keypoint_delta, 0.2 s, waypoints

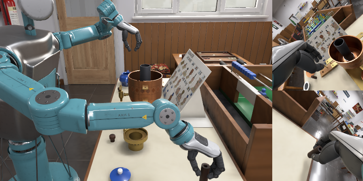R 186 450 454, 7 100 -2, 98 -7 -20, 15, tips 15 33 123, 24 64 125, 6 62 124. L -21 223 1041, 8 100 -1, -100 8 3, 14, tips 15 -33 124, 23 -62 125, 6 -61 125. Base. Camera 529, 0 40 92, 100 1 0

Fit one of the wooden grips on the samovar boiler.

R483488538513499497484501502t502515495i499493498m500492497 L500500500495500500504499500t500500500i500500500m500500500 B500500500
